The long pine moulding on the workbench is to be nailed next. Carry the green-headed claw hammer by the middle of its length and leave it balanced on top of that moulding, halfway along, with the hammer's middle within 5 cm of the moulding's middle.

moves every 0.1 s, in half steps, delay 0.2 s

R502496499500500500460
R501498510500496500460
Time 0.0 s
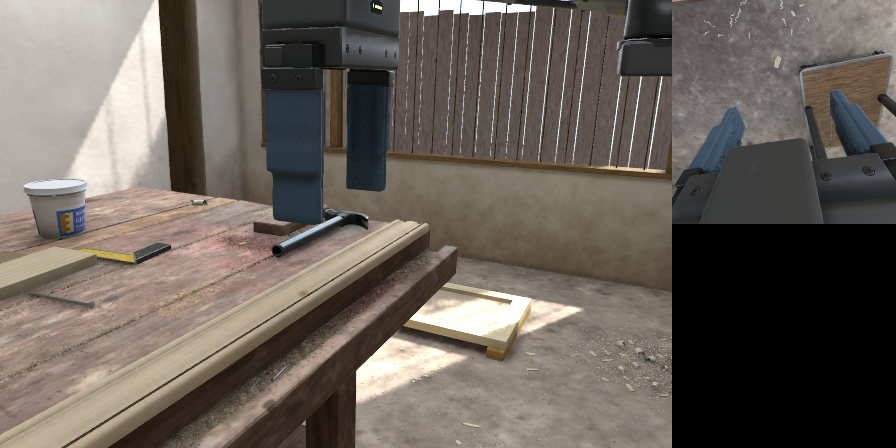C515 R501514336500600501542500591094e514457424

R501502529500490500460
R499506551500482500500
R497508570500478500500
R498510587500474500464e543516577
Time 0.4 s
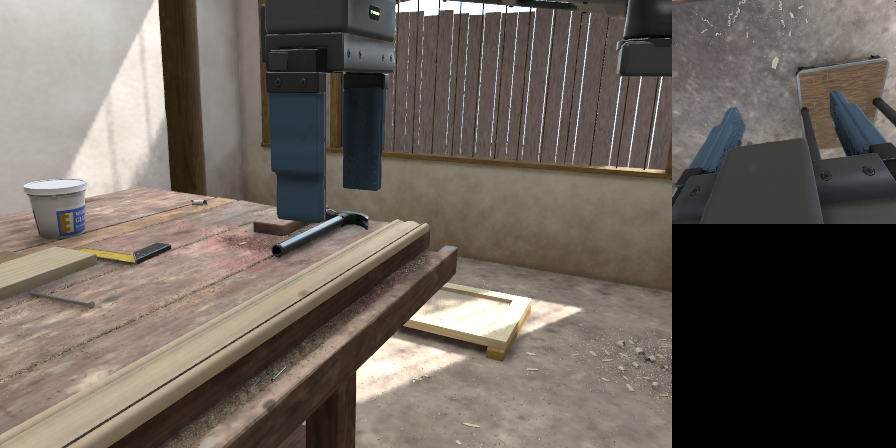C515 R500515340500600500537500593089e515458426

R497514597500474500500e554516584
R497516604501474502500e563514587
R495514604501474502500
R495512604500474500500
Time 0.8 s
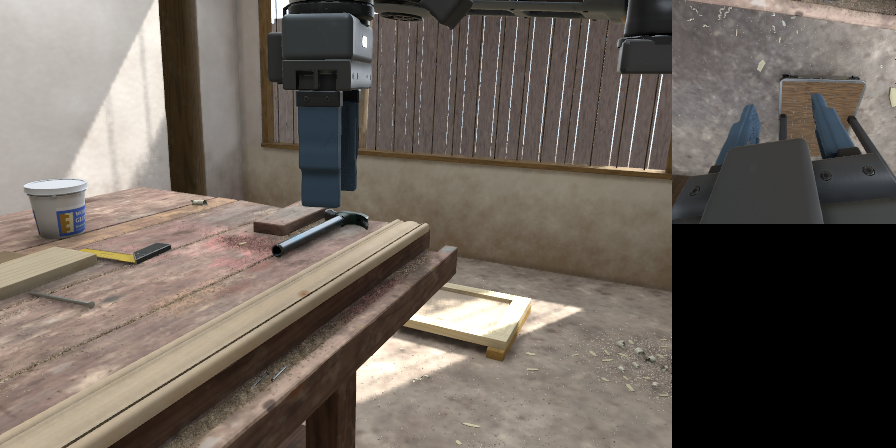C515 R499519359500600500519500598053e524461442

R495516604500474500500
R496516602502474499500e569512560
R496516602502474499500e569510554
R495516604500474500500e572512551
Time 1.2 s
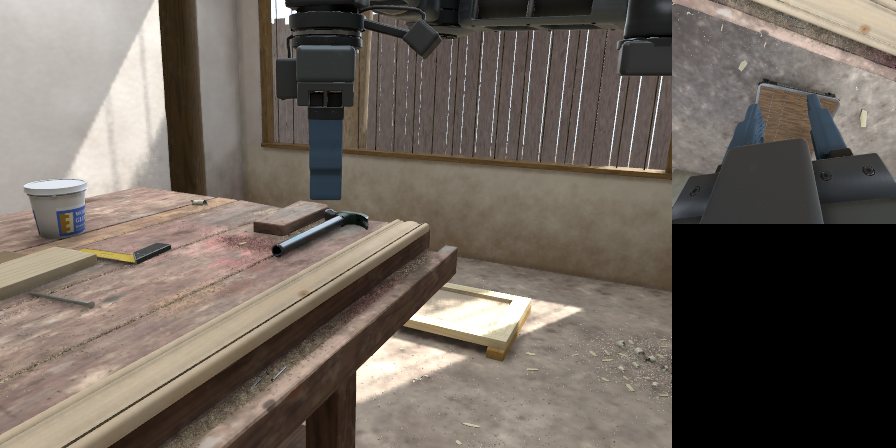C515 R498522382500600499499501600048e539466459

R495516604501474502500
R495516604501474502500
R494516602502474499500
R494518602502474499500e559508528
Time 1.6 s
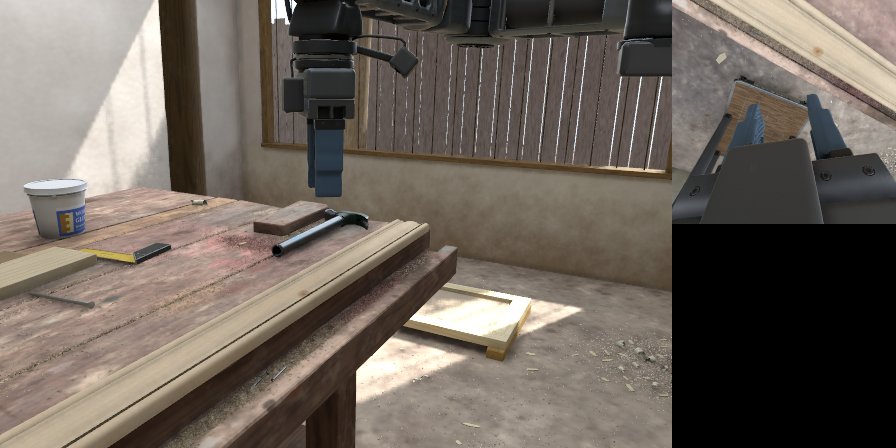C515 R497526404500600500480500598048e555469470

R494518602501474502500
R494518602501474502500
R496518602500474500500e545508515
R496518600502474499500e540502513
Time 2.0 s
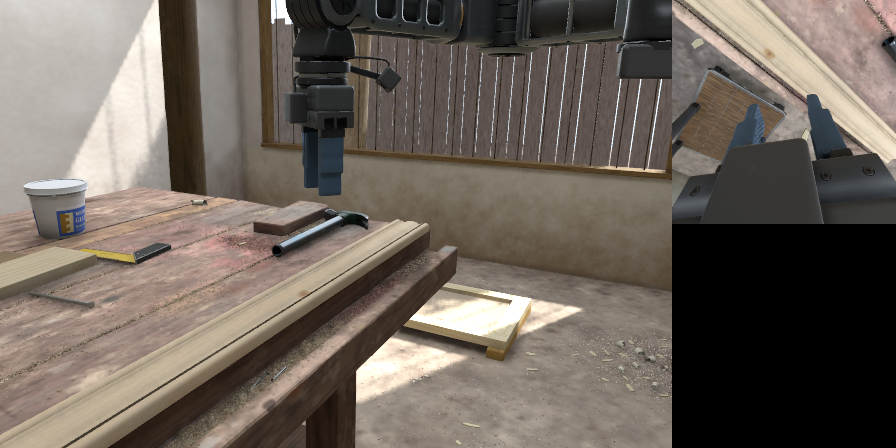C515 R496531427500600499461500592048e569472477

R494518602503472501500e535506510
R494520602501472502500e530512507
R494524602500474500500e527516506
R496522600501474502500e516510503
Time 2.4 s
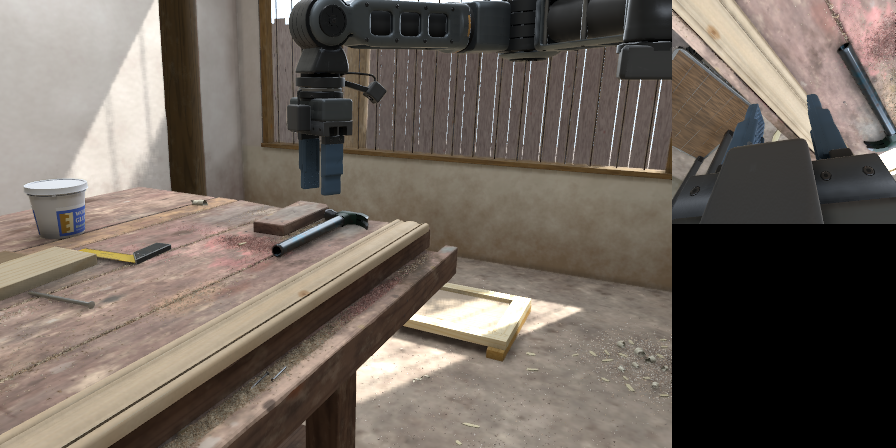C515 R495536449500600500443500582048e578473480

R496524602503474501500
R494524600503474501500
R494526600501474502500
R495526590500474500500e495508497
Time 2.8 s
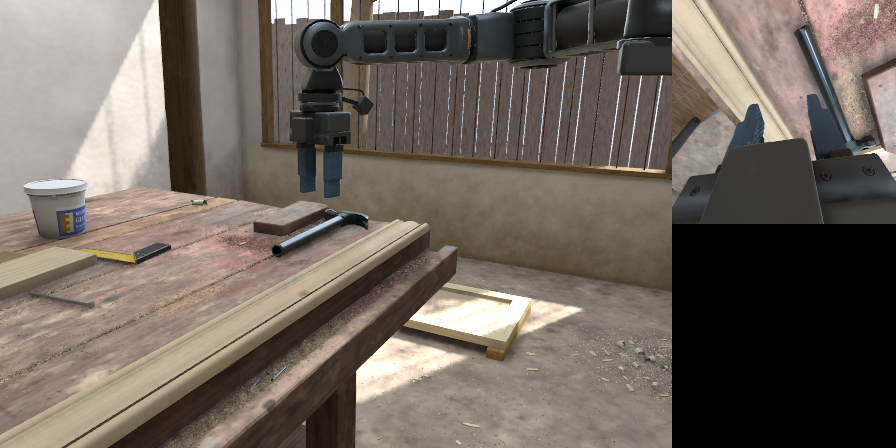C515 R494542472500600500428500570048e583476481

R497522576502474499500
R497516558503476501500
R496512541503480501500
R497506524501488502500
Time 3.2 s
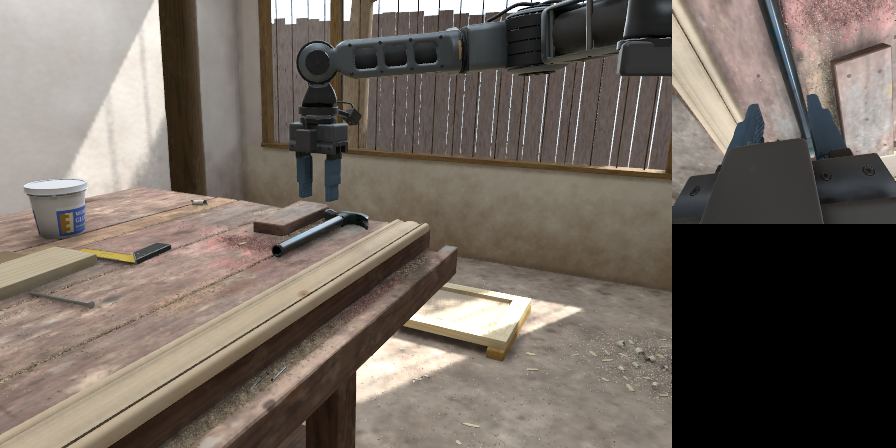C515 R493548491501600499416501555048e581479480

hold
hold
R501496497502500499500
hold
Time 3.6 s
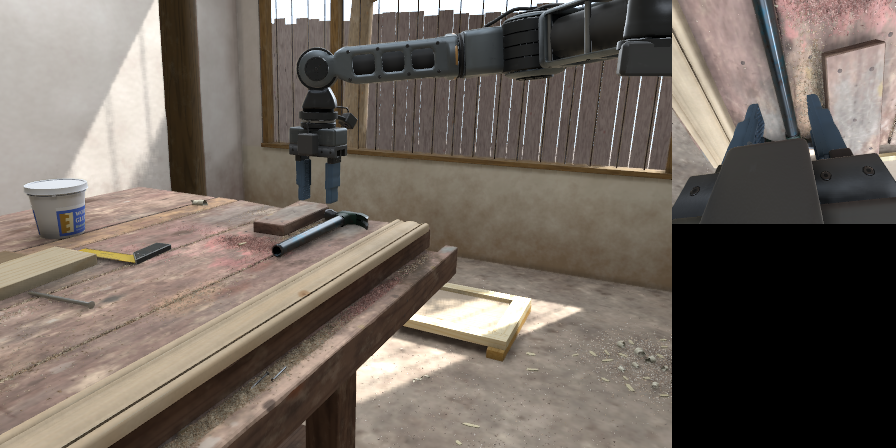C515 R492549495500600499412500548048e580481480

R501500497
R503516497500498500500
R505536496
R505550496
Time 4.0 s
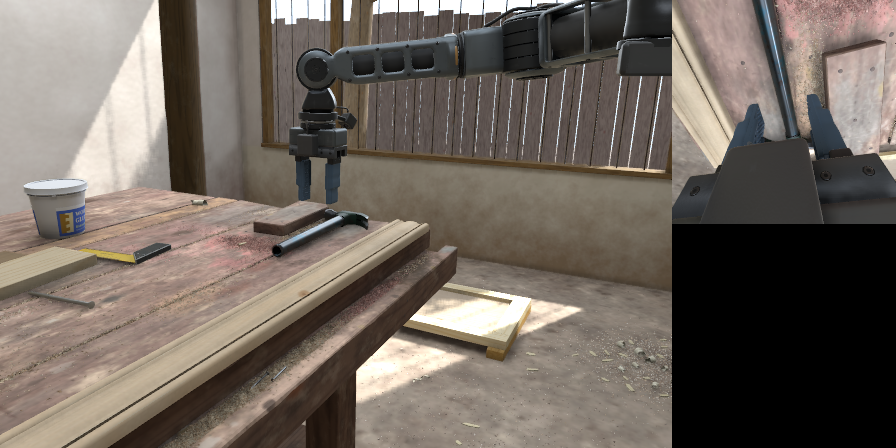C515 R492550495500600500412500548048e580481480

R503554497e496526495
R501546497
R500532500
R502522499
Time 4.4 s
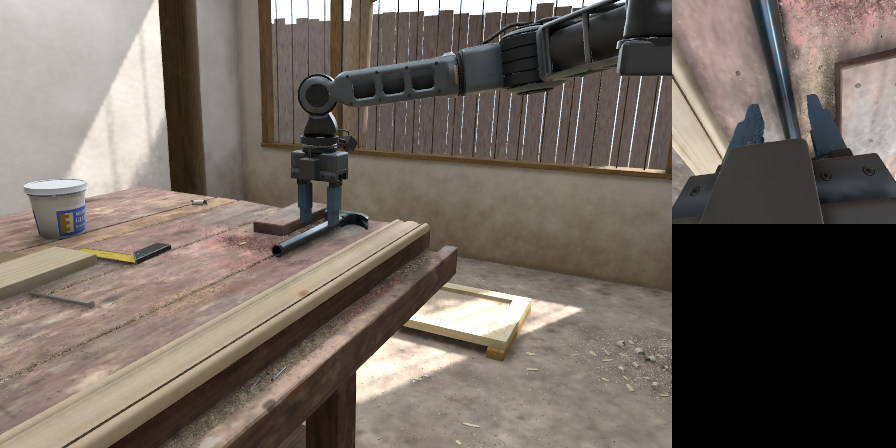C515 R493561495500600500412500547048e580486479

R501510497
hold
hold
R500496500500500500460
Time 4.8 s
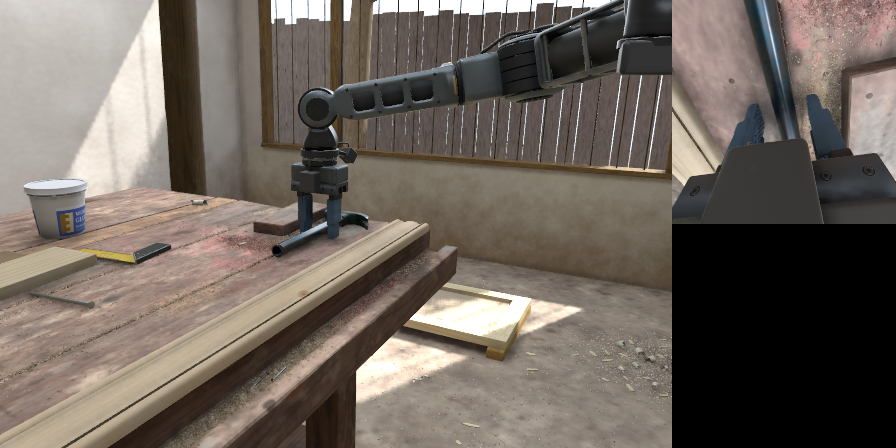C515 R493566495500600500412500548048e580489478

R502496499500500500460
R501496497500500500460
hold
R499496498500500500460
hold
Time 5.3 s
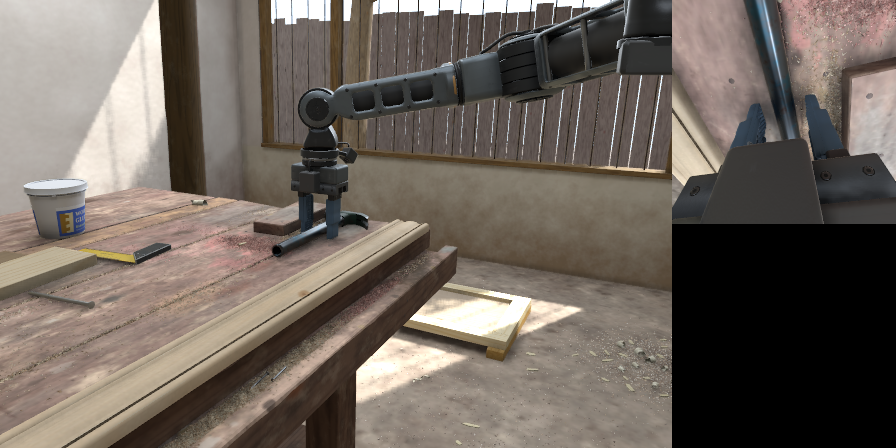C515 R493566495500600500412500548040e580489478

hold
hold
hold
R502488499
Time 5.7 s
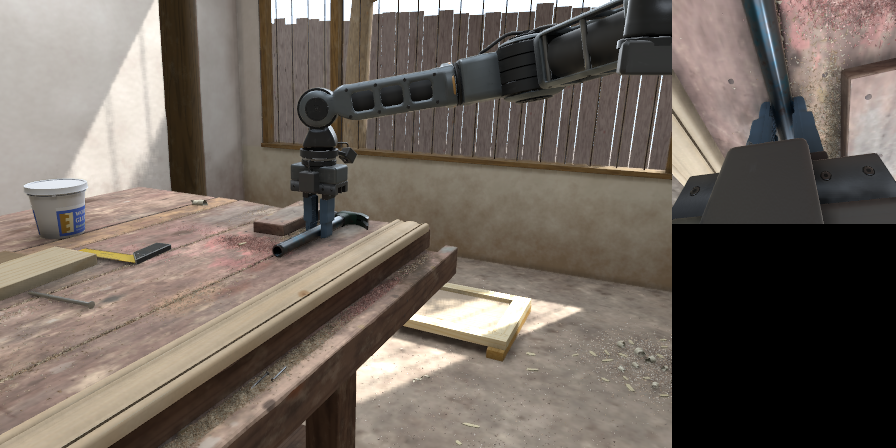C515 R493566495500600500412500547021e579489478

R501476497
R501460497
R500450494
R498446486
R496452480e495474504
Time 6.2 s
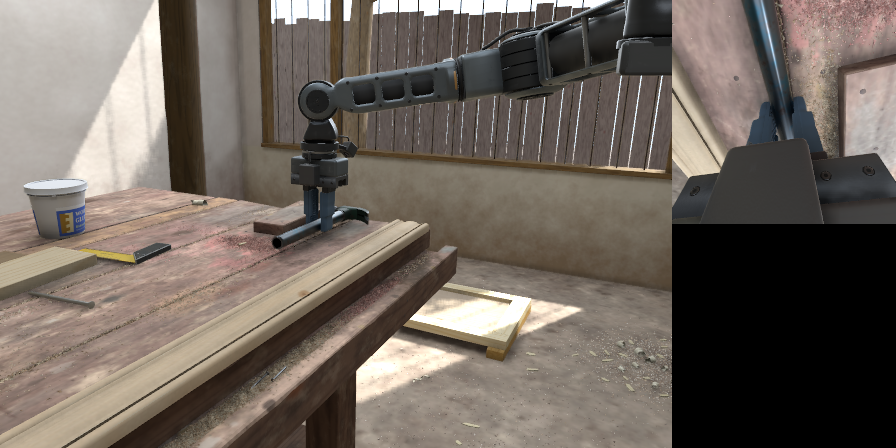C515 R493562494500600499412501548021e580488479

R495464478e492476502
R496474480e496482501
hold
hold
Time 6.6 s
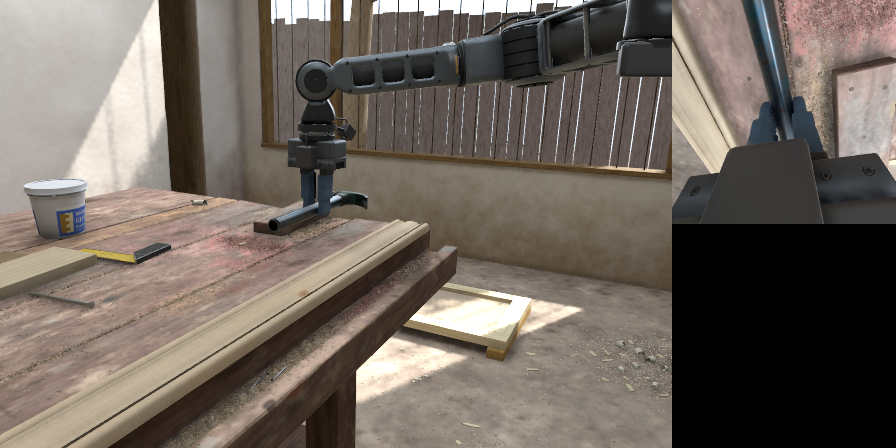C515 R492554490500600499412500548021e580483480

hold
R500492500504500499500
R499492496
R495492478
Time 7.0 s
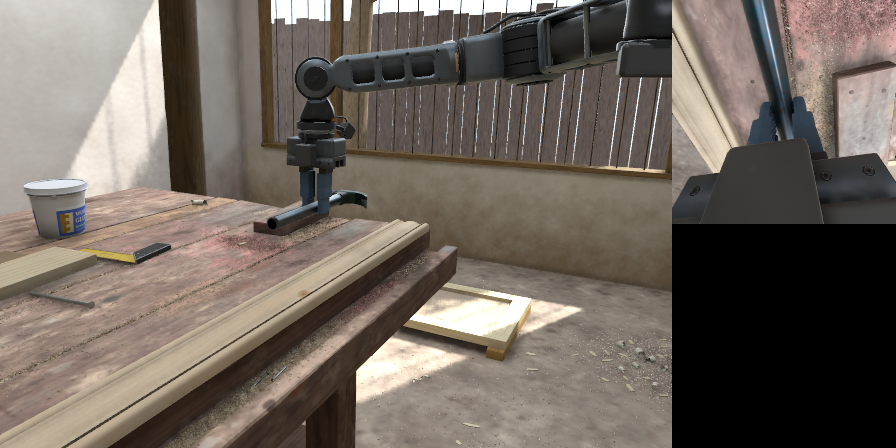C515 R492553489500600499412500548021e580483480

R492492461
R485492440504498499500
R480490424e475498493
R476492409e470498491
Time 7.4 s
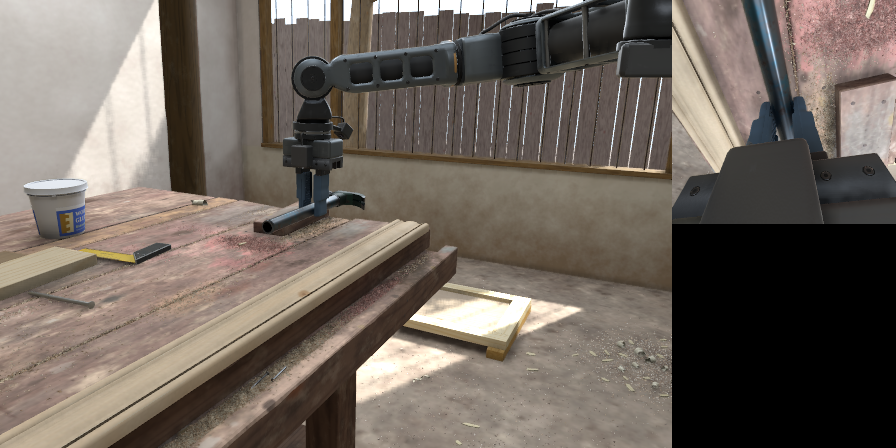C515 R490553484500600499412500548021e579483480

R473492401e465500488
R472492398501500497500e455498485
R472492398e455500483
R474492397e447500479
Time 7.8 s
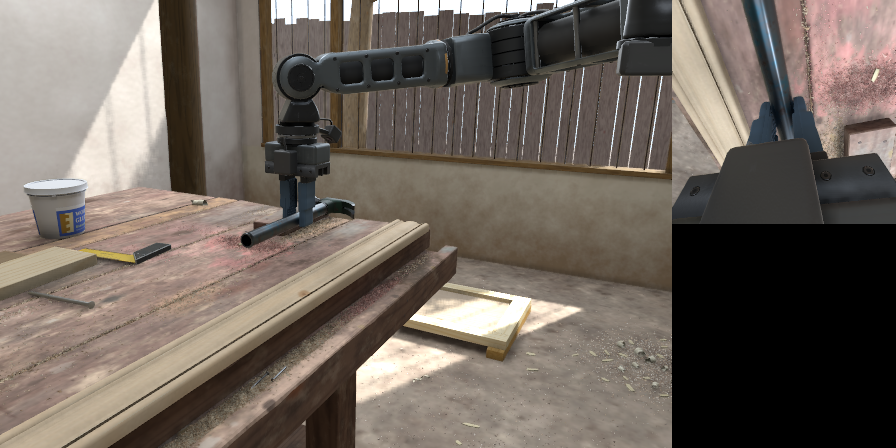C515 R484553464500600500412500547021e574484478

R473492395502500499500e444500476
R472492398e444498474
R472492398e442502470
R473490400e439502465
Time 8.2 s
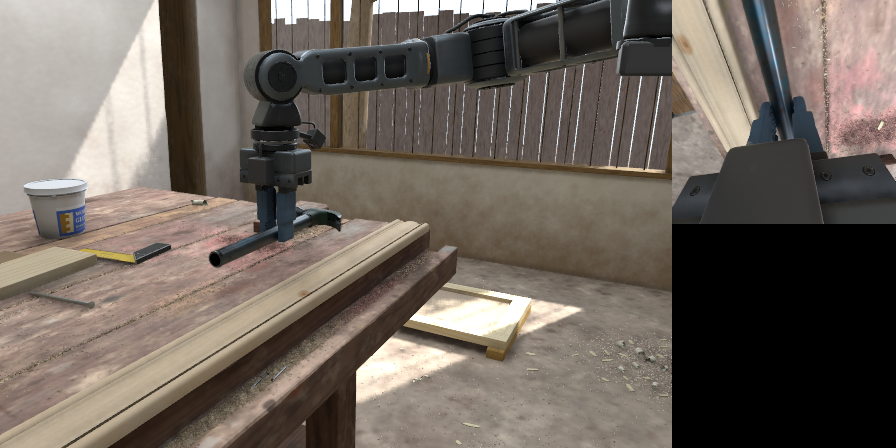C515 R478553442500600500412500548021e563484473

R473490400e437500461
R472492398e436500457
R473492400e434502451
R475492399e436498449
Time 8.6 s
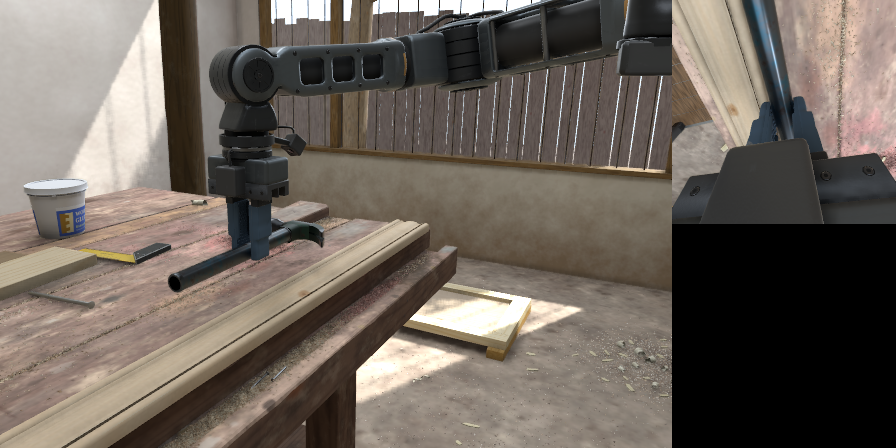C515 R471553420500600500412500548021e550485466

R474492397502502499500e436498444
R473492400e437498440
R472492398e437498434
R474494397e440504429
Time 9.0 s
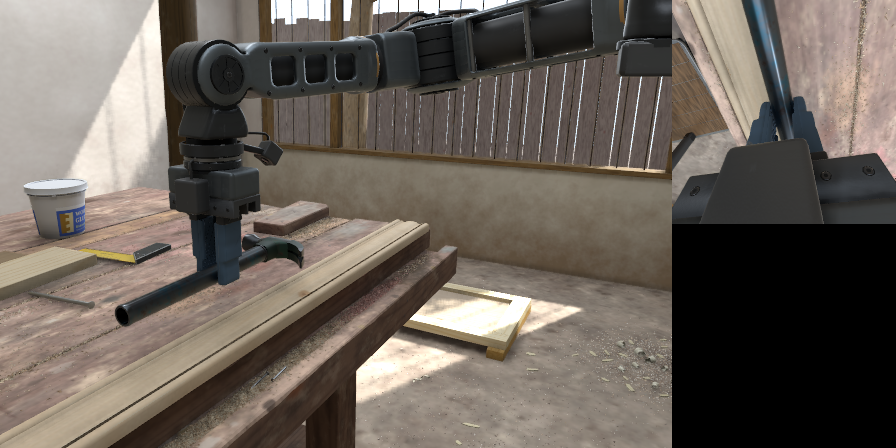C515 R465552398500600500413500549021e537486455

R475498401e444500428
R476504411e451502430
R480506422e459502435
R484508436e467506443
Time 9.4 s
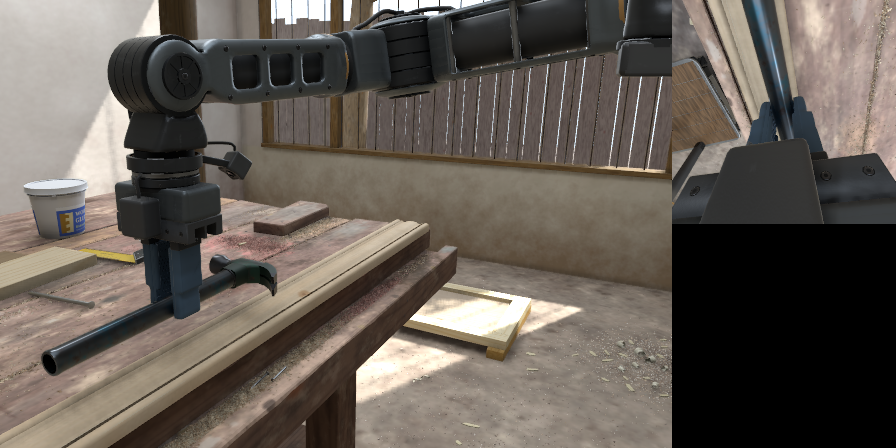C515 R459553376500600500413500549021e524487441

R488510447e477510453
R491512463e485510465
R495514477e490510474
R499514490e496506487
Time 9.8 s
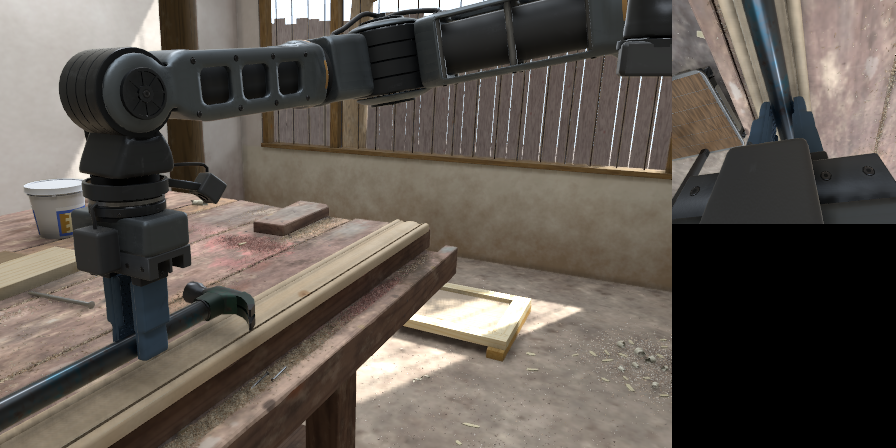C515 R455557363500600500413500549021e517489429

R503512497e498506492
R503510501e501504497
R503508501503502497500e501502496
Re498498494
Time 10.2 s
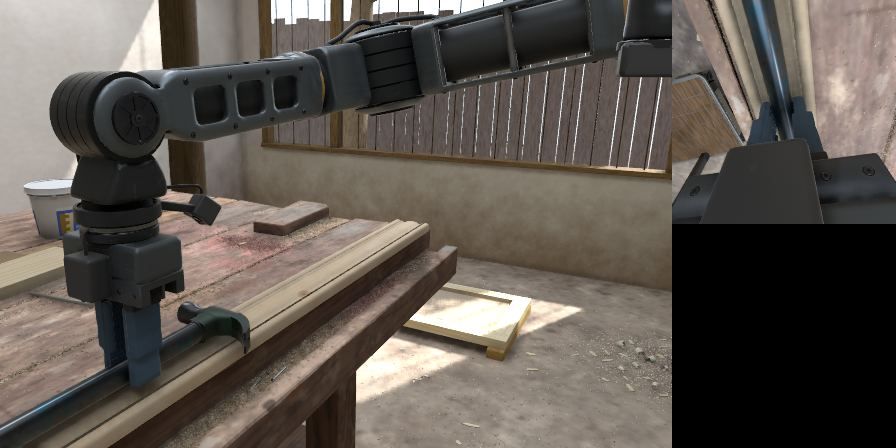C515 R454561361499600500413500549021e516491426

hold
hold
R502492499502500499500
hold
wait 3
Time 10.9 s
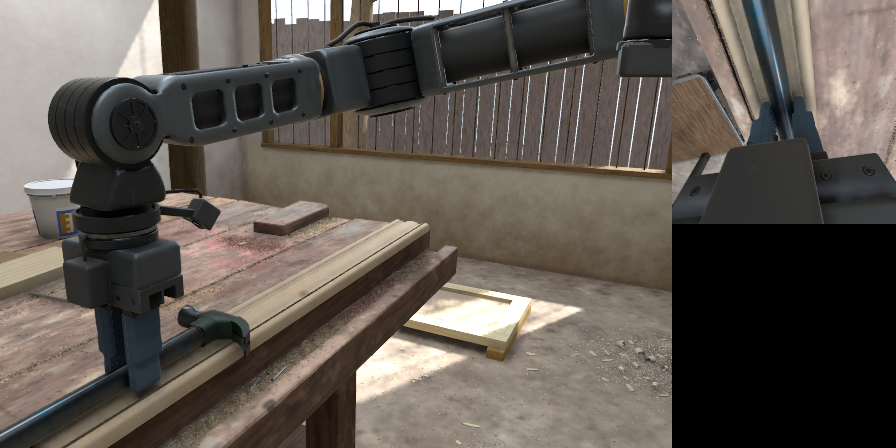C515 R454562361500600500413500549021e516492425

R503496501500500500520
hold
hold
hold
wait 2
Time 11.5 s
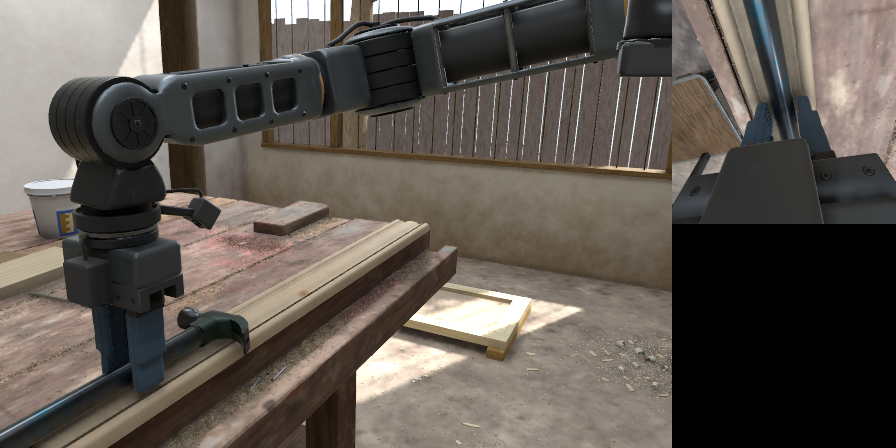C515 R454562361500600500413500549035e516492425

R500490500
R501474502
R503452501
R503430501
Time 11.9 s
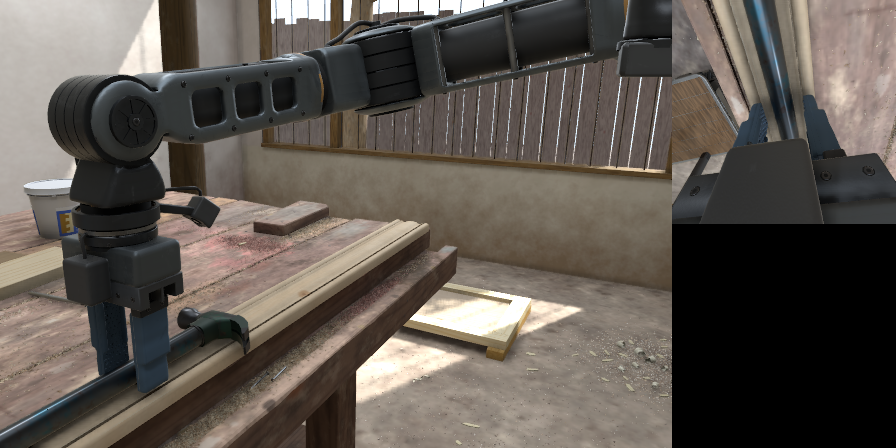C515 R454561361500600500413500549041e516491425

R502422499e495460506
R502430499e495458504
R502452499
R503476501
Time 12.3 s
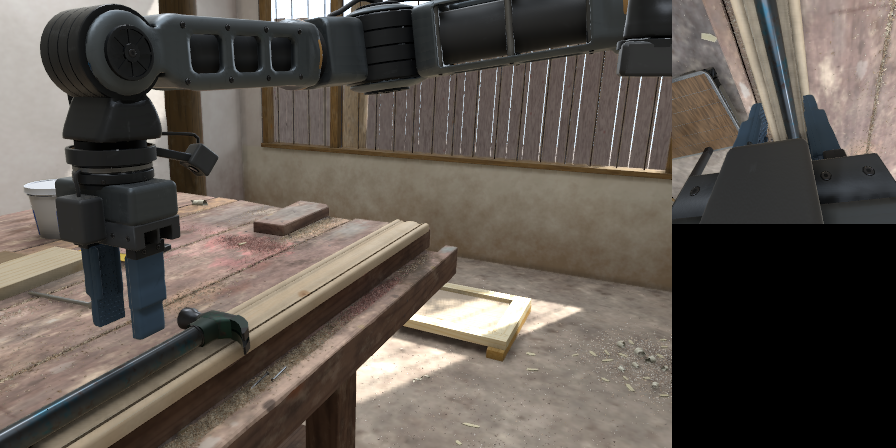C515 R454547361500600500413500549041e515485427

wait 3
R502496499
hold
R502494499
R502492499
hold
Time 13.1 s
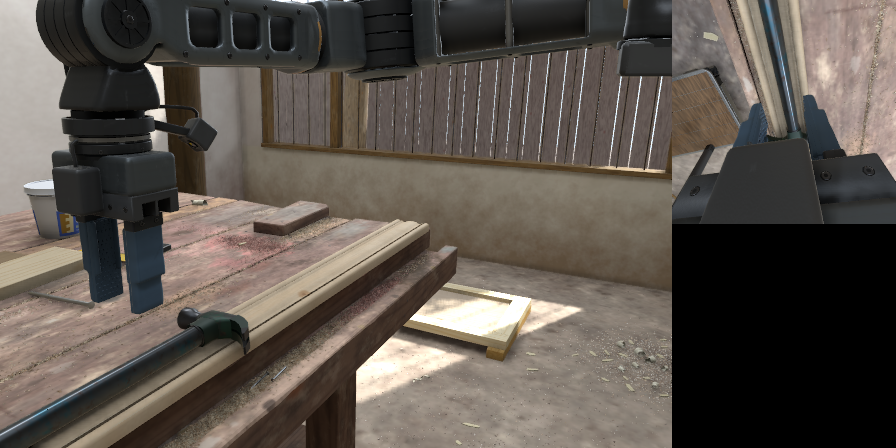C515 R454543361500600500413500549041e515481427

hold
hold
hold
hold
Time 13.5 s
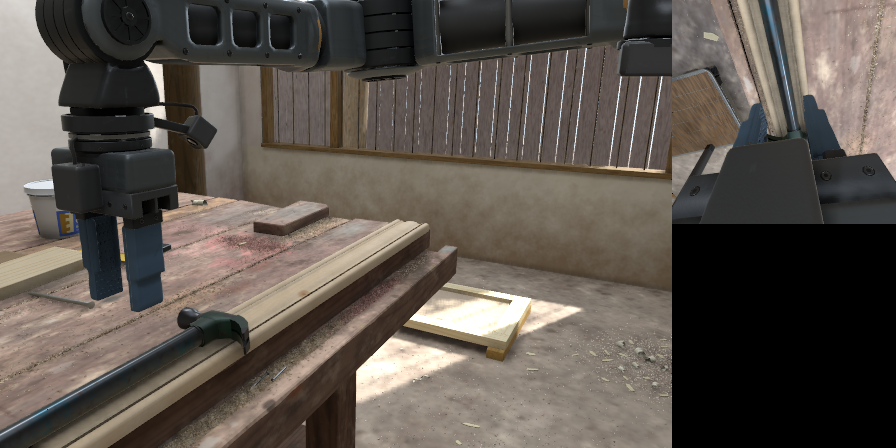C515 R454542361500600500413500549041e515481427

hold
hold
hold
hold
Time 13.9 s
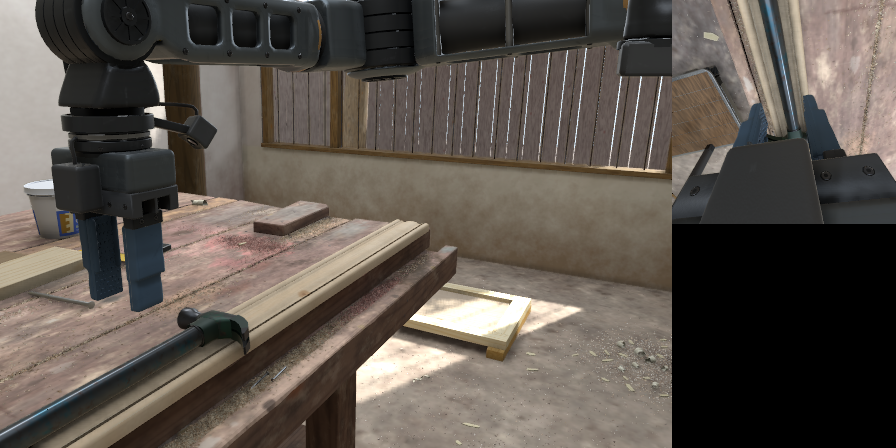C515 R454542361500600500413500549041e515481427

hold
hold
hold
hold
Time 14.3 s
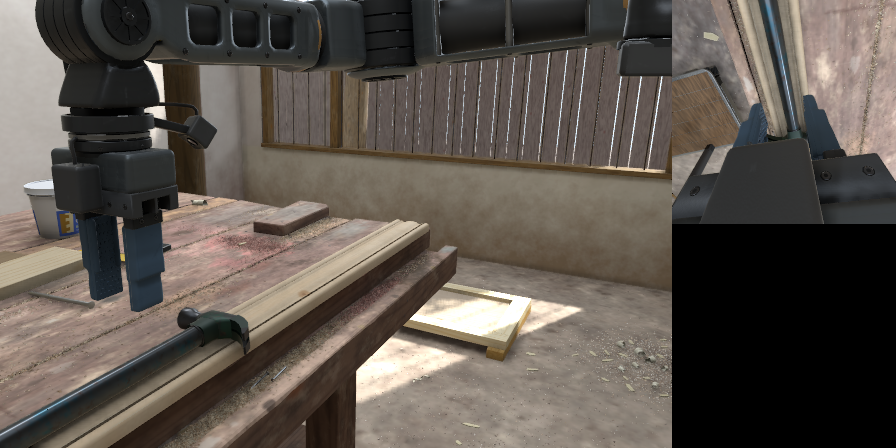C515 R454542361500600500413500549041e515481427

done
